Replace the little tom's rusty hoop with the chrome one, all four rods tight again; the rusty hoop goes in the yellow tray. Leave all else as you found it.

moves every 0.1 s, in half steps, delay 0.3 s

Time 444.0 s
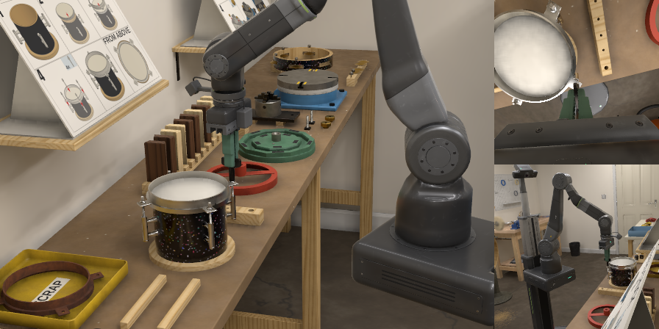C521 R488652648500600500544500590005e551531621

R503498500500494500500
R503498500500486500500
R503498500500482500500
R503498500500482500500
R503494500500488500500
R503490500
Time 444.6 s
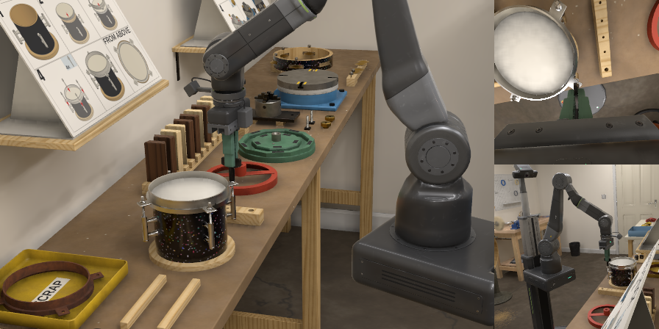C521 R488652648500600500539500592005e551531621

hold
R503496500
hold
hold
R503490500
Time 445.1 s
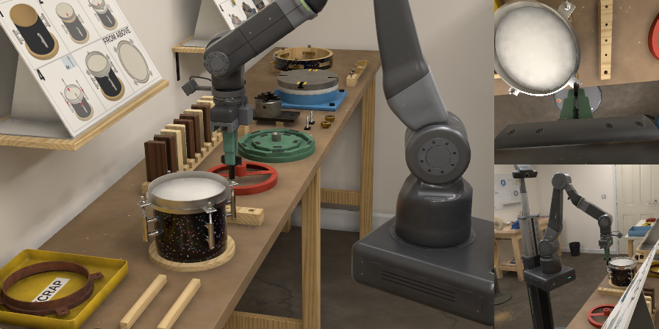C521 R488651648500600500531500595005e552531621

R497482497500498500500
R473474484500488500500
R444472469500476500500
R421480457500470500500
R408490450500468500500
R404494446500468500500
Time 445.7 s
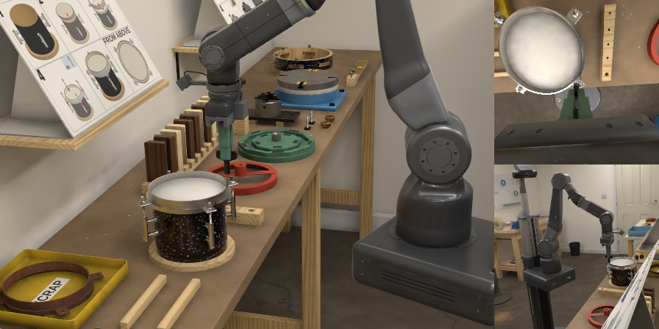C521 R484647646500600500525500597005e552531620

R405494447498468501500
R408494450498468501500
R412496452500470503500
R428502459500476503500
R448510470500482500500
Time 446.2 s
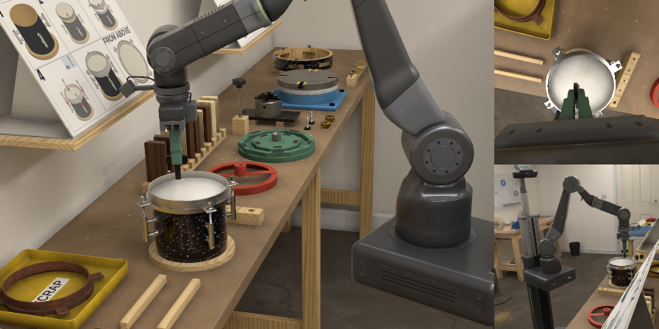C521 R459645633501600500495500600005e537537616

R474514485
R493514495
R503510500500500503500
R504508502
R504504502
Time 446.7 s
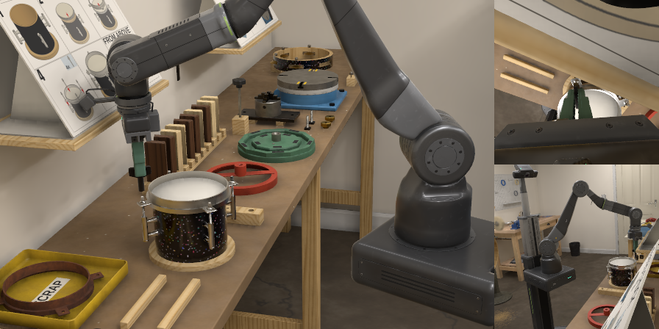C521 R444647625501600500479500598005e524544612

hold
R503498500
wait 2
R503500500
R503502500500498500500
R503504500
R503506500
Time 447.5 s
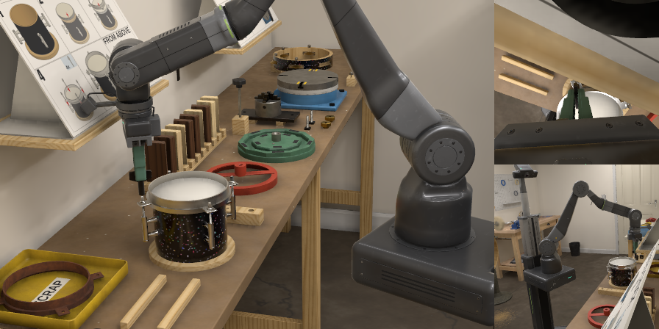C521 R444649625500600500479500598005e524545612

R503508500
R503508500
R503506500
R503504500
R503502500
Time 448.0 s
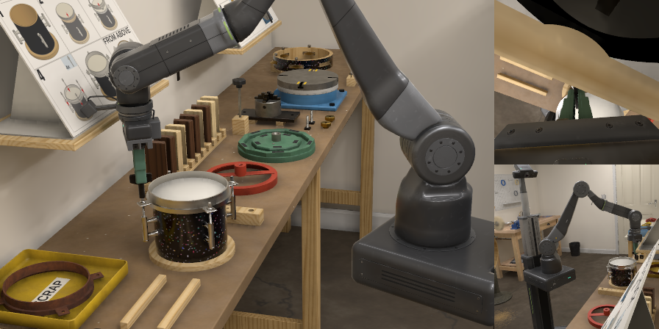C521 R444651625500600500478500598005e523545612

R503500500
hold
hold
hold
hold
R504496502
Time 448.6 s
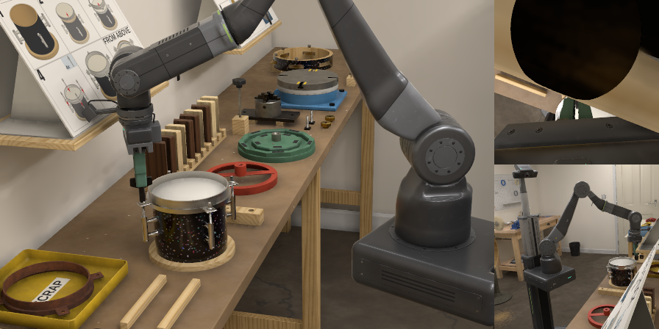C521 R444652625500600500478500598005e522546612

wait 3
R503498500500520500500
R503498500500540500500
R504498502500546500500
R504498502500546500500
R504498502500544500500
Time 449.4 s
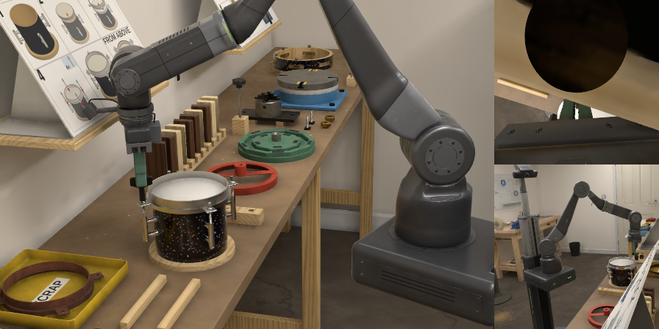C521 R444652625500600500488500599005e523546612

R504498502500542500500
R504498502500540500500
R503498500500536500500
R503498500500532500500
R504498502500528500500
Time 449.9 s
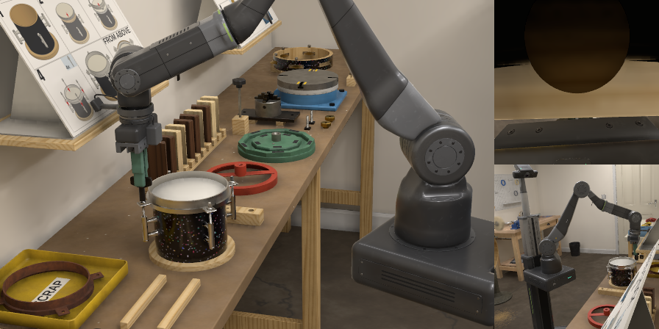C521 R444652625500600500528500596005e523546612

R504498502500518500500
hold
R503498500500500500500
hold
hold
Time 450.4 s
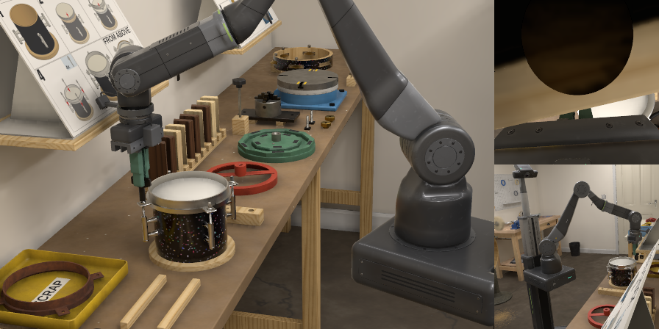C521 R444652625500600500547500588005e523546612

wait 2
R503498500500494500500
R503498500500486500500
R503498500501482502500
R504496502501482502500
R504492502500488500500
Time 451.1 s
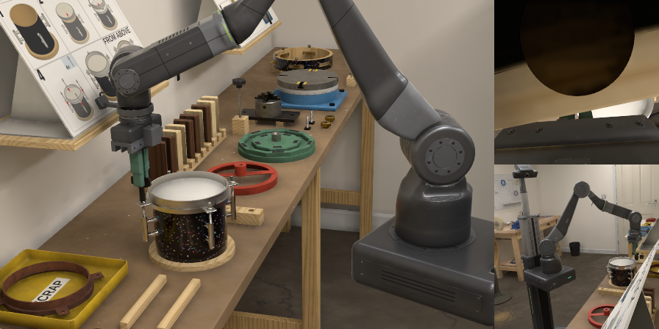C521 R444652625500600500543500590005e522546612

R503490500
R503492500
R503494500
hold
hold
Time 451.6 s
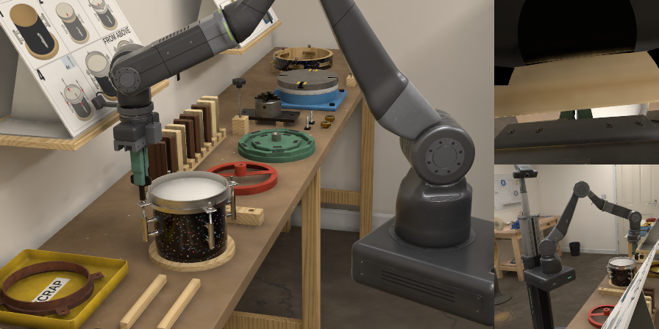C521 R444651625500600500532500595005e523545612

R503490500
R506482500500498500500
R522474495500486500500
R542472488500476500500
R564478482500470500500
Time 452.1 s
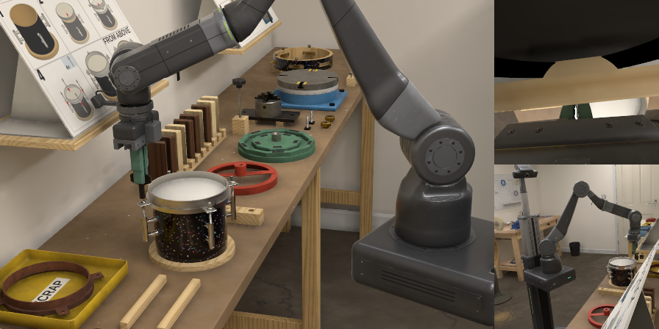C521 R444650625500600500533500595005e523545612

R577488479500466500500
R581492478500466500500
R581492478500466500500
R578494478500468500500
R573496477500470500500
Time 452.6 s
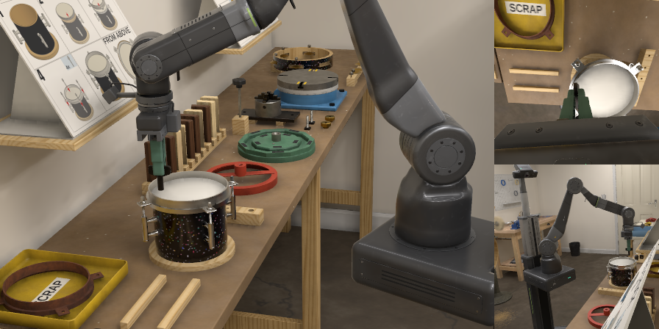C521 R456645621500600500511500599005e534538611

R559502483499476498500
R543510489499482498500
R523516496
R509516498500498500500
R503512500
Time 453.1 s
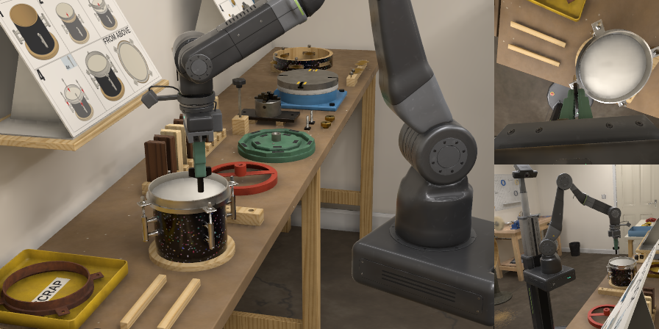C521 R475645615500600500483500599005e550531610

R501510502
hold
hold
hold
hold
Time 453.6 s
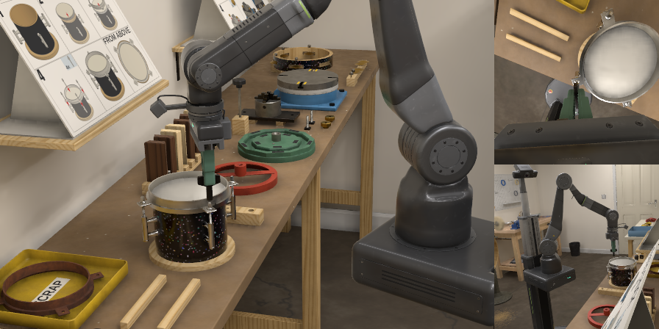C521 R478649614500600500479500598005e549532609

R501500502500498500500
R501502502
R501506502
R503506500
R503506500
R503508500
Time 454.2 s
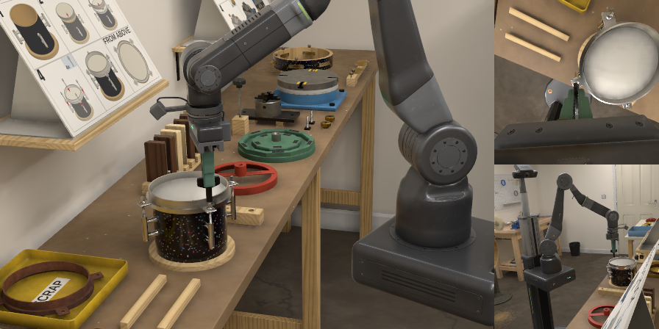C521 R478650615500600500478500598005e549532609

R501508502
R501506502
R503504500
hold
hold
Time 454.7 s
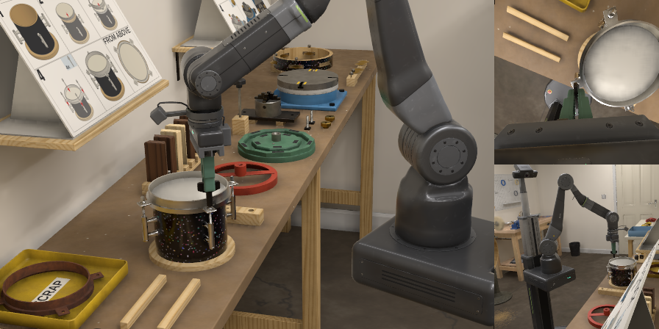C521 R478652615500600500478500598005e547532609

hold
R501498502500520500500
R501498502500538500500
R503498500500546500500
R503498500500546500500
R503498500500544500500
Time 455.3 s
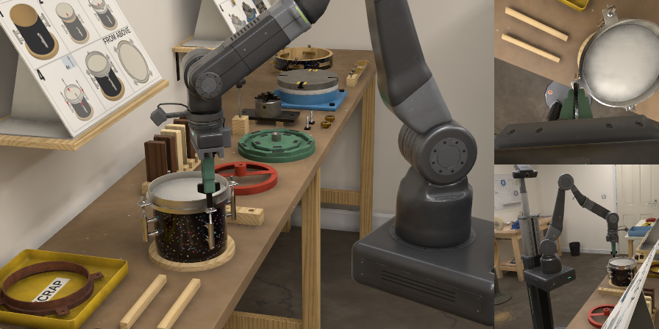C521 R478652615500600500484500599005e547533609

R503498500500542500500
R503498500500540500500
R501498502500536500500
R501498502500532500500
R503498500498528501500
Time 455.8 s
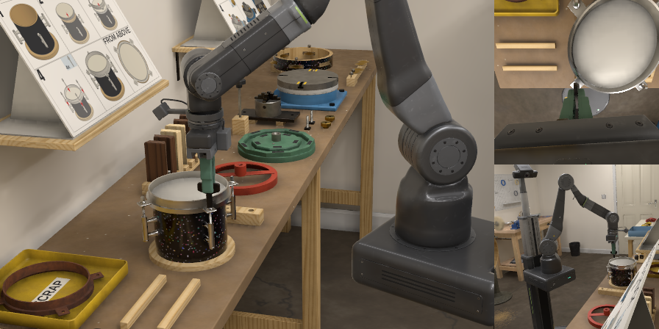C521 R478652614500600500524500597005e547533609

R503498500500518503500
R503498500500500500500
hold
hold
hold
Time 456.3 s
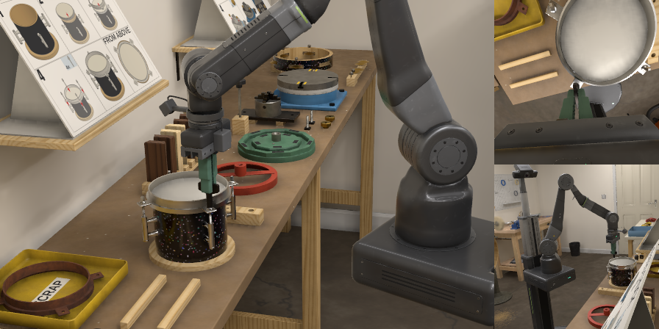C521 R478652614500600500547500588006e547532609

hold
R501498502500496500500
R501498502500486500500
R503498500500482500500
R503498500500482500500
R503494500500488500500
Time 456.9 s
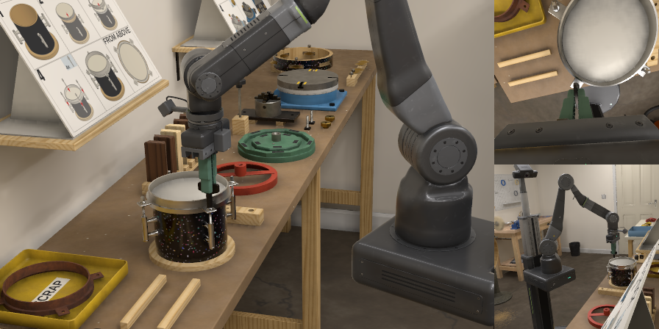C521 R478652614500600500542500591005e547533609

R501490502
hold
R503496500
hold
hold
